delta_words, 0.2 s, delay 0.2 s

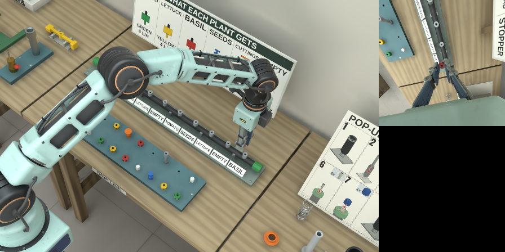R 222 1168 789, -1 100 -1, 61 2 79, 17. Base. Camera 1290, 5 81 58, 100 -6 0

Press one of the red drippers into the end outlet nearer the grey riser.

R right 15 down 5 away 5 tipright 1 close 17 B500500500
